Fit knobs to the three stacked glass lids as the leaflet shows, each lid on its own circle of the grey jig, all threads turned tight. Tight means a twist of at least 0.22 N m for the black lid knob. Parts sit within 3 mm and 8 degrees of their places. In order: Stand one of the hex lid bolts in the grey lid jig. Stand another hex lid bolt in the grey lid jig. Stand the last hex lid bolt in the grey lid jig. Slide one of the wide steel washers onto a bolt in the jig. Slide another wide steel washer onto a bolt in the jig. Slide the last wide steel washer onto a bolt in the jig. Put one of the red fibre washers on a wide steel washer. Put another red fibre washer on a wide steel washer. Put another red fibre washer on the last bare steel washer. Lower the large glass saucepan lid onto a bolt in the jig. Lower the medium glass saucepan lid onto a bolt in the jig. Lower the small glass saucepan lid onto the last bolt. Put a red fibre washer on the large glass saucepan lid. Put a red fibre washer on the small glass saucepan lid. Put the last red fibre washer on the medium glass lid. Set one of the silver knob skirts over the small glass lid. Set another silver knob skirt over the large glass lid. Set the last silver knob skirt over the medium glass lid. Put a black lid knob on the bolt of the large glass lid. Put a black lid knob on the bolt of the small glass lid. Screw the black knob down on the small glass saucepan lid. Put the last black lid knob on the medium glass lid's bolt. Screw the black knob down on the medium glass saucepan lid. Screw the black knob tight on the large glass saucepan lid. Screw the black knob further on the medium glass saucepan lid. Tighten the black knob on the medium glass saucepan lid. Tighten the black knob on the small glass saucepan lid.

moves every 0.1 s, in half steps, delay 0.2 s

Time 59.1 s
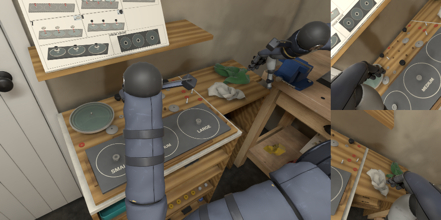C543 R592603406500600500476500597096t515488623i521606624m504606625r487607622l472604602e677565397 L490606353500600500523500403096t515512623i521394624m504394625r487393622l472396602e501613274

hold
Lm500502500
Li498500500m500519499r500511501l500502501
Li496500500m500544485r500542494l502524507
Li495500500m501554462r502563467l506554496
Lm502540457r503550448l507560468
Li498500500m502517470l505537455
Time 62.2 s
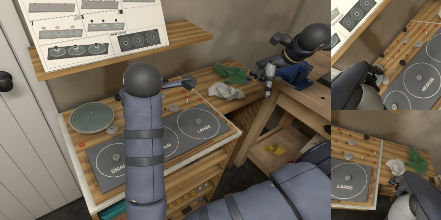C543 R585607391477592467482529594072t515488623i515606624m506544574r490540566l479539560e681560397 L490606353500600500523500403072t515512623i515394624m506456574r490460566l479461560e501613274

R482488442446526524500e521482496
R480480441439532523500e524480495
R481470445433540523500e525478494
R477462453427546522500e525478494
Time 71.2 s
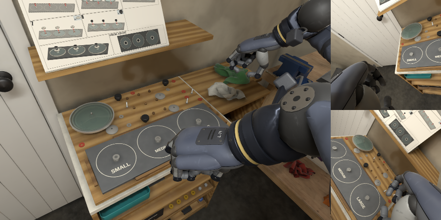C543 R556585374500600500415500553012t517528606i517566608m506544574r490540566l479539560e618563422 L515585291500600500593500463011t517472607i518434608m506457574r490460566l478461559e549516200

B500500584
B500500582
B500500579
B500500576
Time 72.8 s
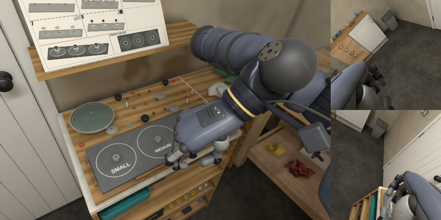C543 R516585299500600500402500481012t517528606i517566608m506544574r490540566l479539560e531563380 L542585210500600500593500536011t517472607i518434608m506457574r490460566l478461559e624516167

B501500504
R499500502 B508500497
B522500491
B537500485
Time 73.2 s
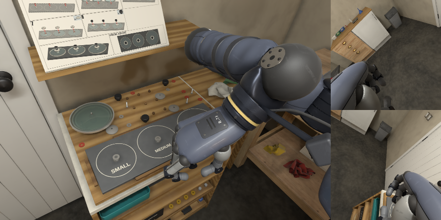C543 R516585295500600500403500477012t517528606i517566608m506544574r490540566l479539560e528563377 L545585207500600500592500540011t517472607i518434608m506457574r490460566l478461559e628516167

B549499481
B556499477
R495502502 B557499478
B552499480
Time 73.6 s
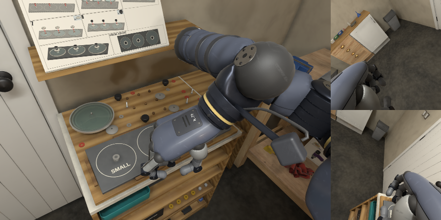C543 R500585296500600500402500482012t517528606i517566608m506544574r490540566l479539560e514563377 L525585207500600500594500535011t517472607i518434608m506457574r490460566l478461559e602516162

R506496501 B542499484
B529500489
B513500495
L509496500 B503500495
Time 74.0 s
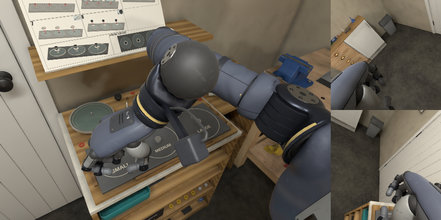C543 R482585297500600500401500487012t517528606i517566608m506544574r490540566l479539560e503563377 L502585207500600500595500530011t517472607i518434608m506457574r490460566l478461559e582516158

B501500490
R505498502 B503500481
L495502502 B505500472
R492504503 B507500464
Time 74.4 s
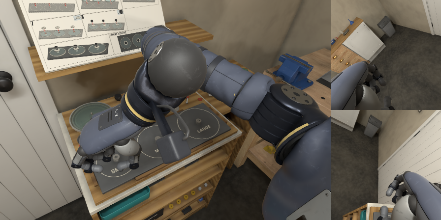C543 R480584299500600500401500490012t517528606i517566608m506544574r490540566l479539560e503563379 L498584209499600500596501528011t517472607i518434608m506457574r490460566l478461559e574516158

B508500456
B509499449
L504498502 B511499442
B512499437
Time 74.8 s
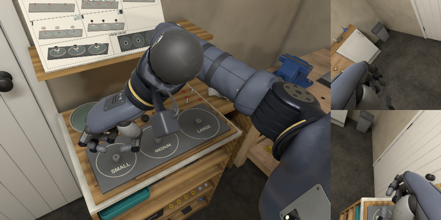C543 R480585312500600500400500501012t517528606i517566608m506544574r490540566l479539560e514563390 L487585220500600500599500516011t517472607i518434608m506457574r490460566l478461559e556516161

R497502501 B513499432
B514499427
L501500503 B515499423
B515499420
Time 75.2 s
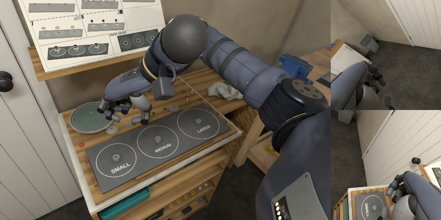C543 R483585330500600500402500518012t517528606i517566608m506544574r490540566l479539560e527563400 L475585237500600500600500500011t517472607i518434608m506457574r490460566l478461559e536516167

B515499417
B515498416
R502500501 B516498416
B516498418
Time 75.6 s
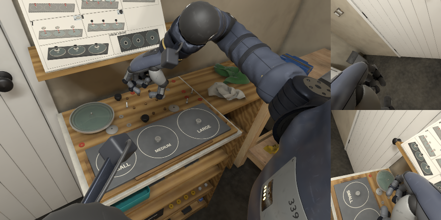C543 R495585356500600500410500543012t517528606i517566608m506544574r490540566l479539560e560563413 L462585270500600500596500473011t517472607i518434608m506457574r490460566l478461559e498516189

B515498419
B515498421
B514499424
B513499429
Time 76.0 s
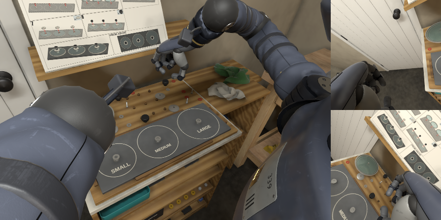C543 R512585378500600500423500564012t517528606i517566608m506544574r490540566l479539560e588563417 L458585302500600500587500450011t517472607i518434608m506457574r490460566l478461559e474516214

B512499433
L501498498 B512499437
B511499443
B509499450
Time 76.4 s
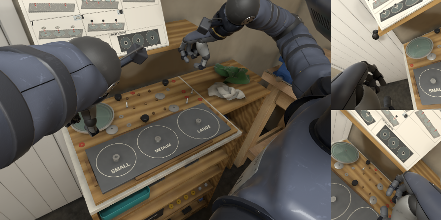C543 R530585392500600500439500579012t517528606i517566608m506544574r490540566l479539560e612563414 L462585329500600500574500433011t517472607i518434608m506457574r490460566l478461559e459516239

R498500499 B508499458
B506499466
L499500497 B505499474
B503499482
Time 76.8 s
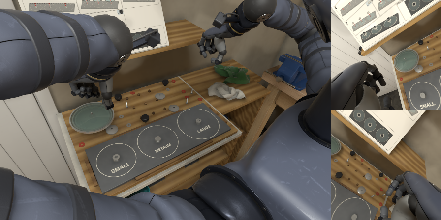C543 R542585399500600500449500586012t517528606i517566608m506544574r490540566l479539560e623563411 L466585345500600500565500424011t517472607i518434608m506457574r490460566l478461559e453516253

R498498499 L499500497 B502499490
hold
hold
L499500497
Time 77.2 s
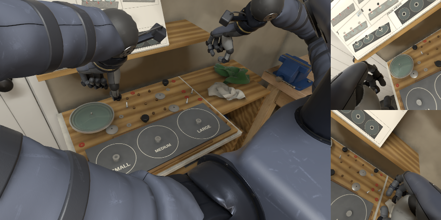C543 R547585401500600500454500589012t517528606i517566608m506544574r490540566l479539560e629563409 L469585352500600500560500420011t517472607i518434608m506457574r490460566l478461559e450516261

hold
R500500500
hold
hold
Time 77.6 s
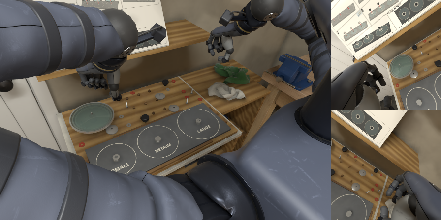C543 R547585401500600500454500589012t517528606i517566608m506544574r490540566l479539560e629563409 L469585352500600500560500420011t517472607i518434608m506457574r490460566l478461559e450516261

R500502500 L500502500 B500500500
R500512500e500512500 L500512500e500512500
R500524500e500526500 L500526500e500526500
R500536500e500538500 L500536500e500538500
R500546500e502544501 L500546500e499542502
R500554500e503548499 L500552500e498544504
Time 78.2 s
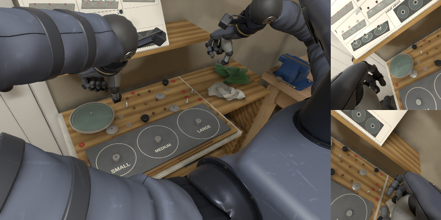C543 R547588401500600500454500589012t517528606i517566608m506544574r490540566l479539560e629568409 L469589352500600500560500420011t517472607i518434608m506457574r490460566l478461559e450521261

R500550500e503546499 L500550500e499542502
R500544500e500544500 L500544500e500542500
R501542498e500542500 L501542498e500542500
R501538498e500540500 L501538498e501542498
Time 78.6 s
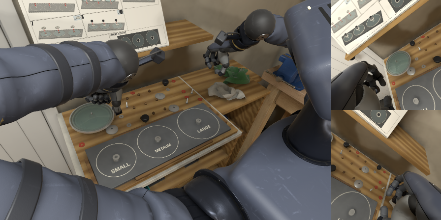C543 R547599401500600500454500589012t517528606i517566608m506544574r490540566l479539560e630578409 L469599352500600500560500420011t517472607i518434608m506457574r490460566l478461559e450530261

R500542500e500542500 L500542500e500542500
R500542500e500544500 L500542500e500542500
R500542500e500542500 L500542500e500542500
R500542500e500542500 L500542500e500542500
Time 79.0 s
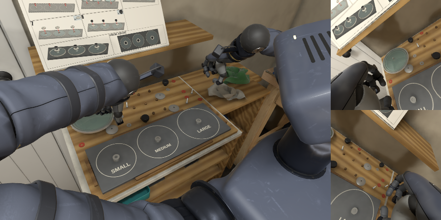C543 R547608401500600500454500589012t517528606i517566608m506544574r490540566l479539560e630587409 L469608352500600500560500420011t517472607i518434608m506457574r490460566l478461559e450539261

R500540500e500542500 L500540500e500542500
R500540500e500542500 L500540500e500542500
R500540500e500540500 L500540500e501542498
R500536500e498538499 L500536500e502542496
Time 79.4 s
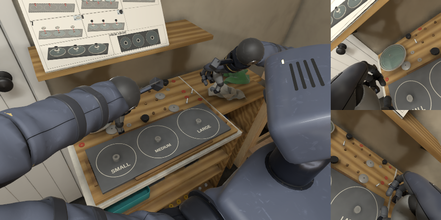C543 R547617401500600500454500589012t517528606i517566608m506544574r490540566l479539560e630596409 L469617352500600500560500420011t517472607i518434608m506457574r490460566l478461559e450548261

R500524500e497532501 L500524500e502538495
R500510500 L500510500
hold
L501500498
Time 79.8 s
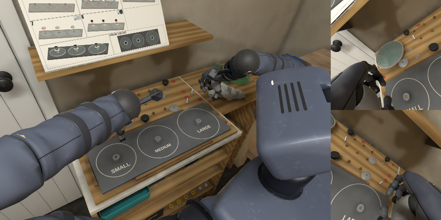C543 R547624401500600500454500589012t517528606i517566608m506544574r490540566l479539560e629602409 L469624352500600500560500420011t517472607i518434608m506457574r490460566l478461559e450555261

hold
L500502500
hold
Le481520504
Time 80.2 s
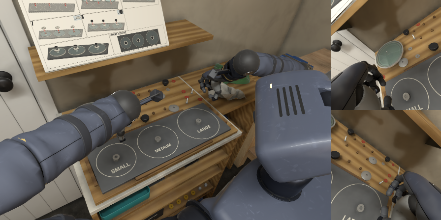C543 R547624401500600500454500589012t517528606i517566608m506544574r490540566l479539560e629602409 L469624352500600500560500420011t517472607i518434608m506457574r490460566l478461559e450555261

Le458542510
Le450554515
Le453556516
Le459556519
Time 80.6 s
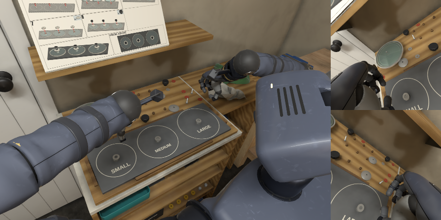C543 R547624401500600500454500589012t517528606i517566608m506544574r490540566l479539560e629602409 L469624352500600500560500420011t517472607i518434608m506457574r490460566l478461559e443562263

Le463554519
Le467554520
Le471552520
Le475550522
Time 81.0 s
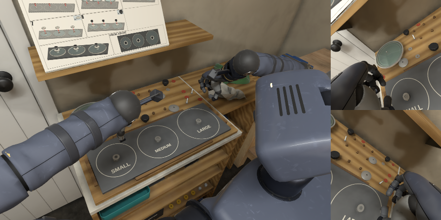C543 R547624401500600500454500589012t517528606i517566608m506544574r490540566l479539560e629602409 L469624352500600500560500420011t517472607i518434608m506457574r490460566l478461559e435574267

Le477550523
Le480550524
Le482550525
Le484548526
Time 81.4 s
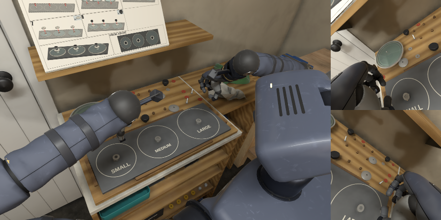C543 R547624401500600500454500589012t517528606i517566608m506544574r490540566l479539560e629602409 L469624352500600500560500420011t517472607i518434608m506457574r490460566l478461559e430585271

Le489536519
hold
hold
hold
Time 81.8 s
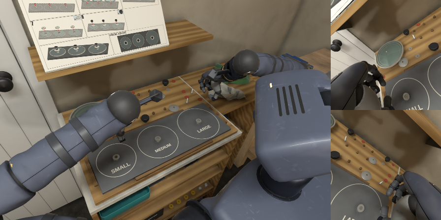C543 R547624401500600500454500589012t517528606i517566608m506544574r490540566l479539560e629602409 L469624352500600500561500420011t517472607i518434608m506457574r490460566l478461559e428592275

hold
R495514515t500501500i500499500 L499508517t500499499i500501499
R490530533500498500500t501505498i501495498m500500499r500500498l500500499 L499516537t500495498i500505498m500500498r500500499l501500499e505486522
R483552558t500502499i500498499m500501500r499500500 L498526563t500498499i500502499m500500499r499500500l501500500e511468534
R477566575500496500500t500505498i501495498m500500498r500500498l500500498 L496532582t501495499i501504499m500500498r500499498l500500499e519456546
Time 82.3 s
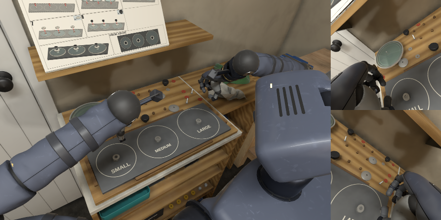C543 R546625403500600500454500589011t517528606i517565608m506544574r490540566l479539560e630604409 L469625354500600500561500420011t517471606i518435607m506457574r490460566l478461559e428591278

R474576587500496500500t500499501i500500501m500500501r500500501l501500500 L494540596500502500500t500500501i500500501m500500501r500500501l500500501e527450558
R472580593502496501500t500502499i500497499m500500499r500500499l501500499 L492544606t500499500i500502500m500500501r500499500l500500501e535444568
R471580590502496501500t500499501i500502501m500500501r500500501l500500501 L492546610t500502501i500499501m500500502r500500501e537460580
R474574583502494501500m500500501l500500501 L493546609e528498585
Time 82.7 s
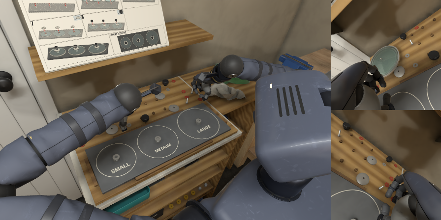C543 R542637417500600499452501588005t518532605i518561607m506544573r490540565l479539558e631610409 L468631369500600499560499420005t518467605i518438607m506457573r490460565l479461559e432584286

R480558565 L494542598503502499500i500499501e511546579
R486540546 L494526558e499550548
R491522525 L496510518e497526516
hold
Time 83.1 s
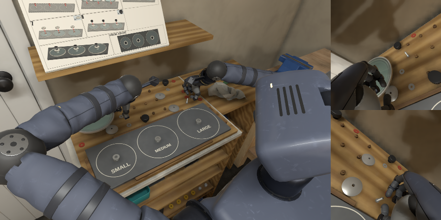C543 R537654436501600500449501586007t518532606i518563607m506544574r490540566l479539559e629618409 L467641394500600499559499419007t518469606i518437608m506457574r490460566l479461560e438585305

hold
hold
L496492481e496484479
L490484454e493468453
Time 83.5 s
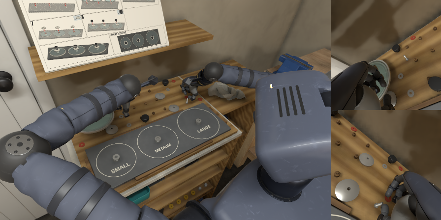C543 R536655438500600500449500586007t518532606i518563607m506544574r490540566l479539559e629619410 L466642394500600500559500419007t518469606i518437608m506457574r490460566l479461560e438586305

L483472425e492454424
L478466407e486466404
L475462395e486474389
L473462389e488486381
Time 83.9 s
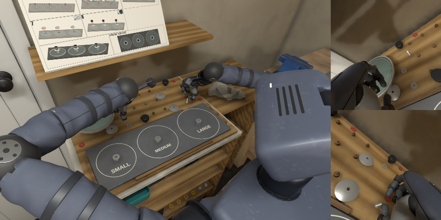C543 R536656438500600500449500586007t518532606i518563607m506544574r490540566l479539559e629619410 L464638383500600501559500419007t518469606i518437608m506457574r490460566l479461560e435578291

L476462393
L478466403497502501500
L481474424
L487482446
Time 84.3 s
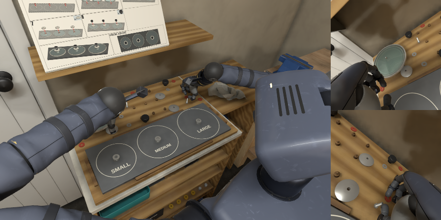C543 R536655438500600500449500586007t518532606i518563607m506544574r490540566l479539559e629618410 L459631363500600501559501419007t518469606i518437608m506457574r490460566l479461560e433577271

L493490473
L497496492
hold
hold
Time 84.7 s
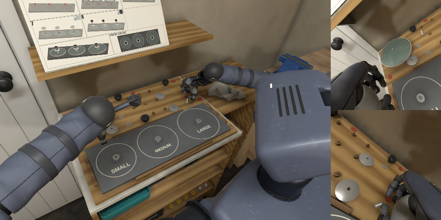C543 R536655438500600500449500586007t518532606i518563607m506544574r490540566l479539559e629618410 L456626351500600500558500419007t518469606i518437608m506457574r490460566l479461560e432582258

hold
L499500497
L495498496500498500500
L488498492500496500500
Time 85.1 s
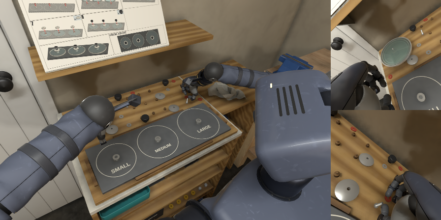C543 R536655438500600500449500586007t518532606i518563607m506544574r490540566l479539559e629618410 L456626350500600500558500419007t518469606i518437608m506457574r490460566l479461560e432582258

L481496489502492501500
L476496485502490501500e504502480
L471494481502488501500e506500472
L467492476502488501500e507504470
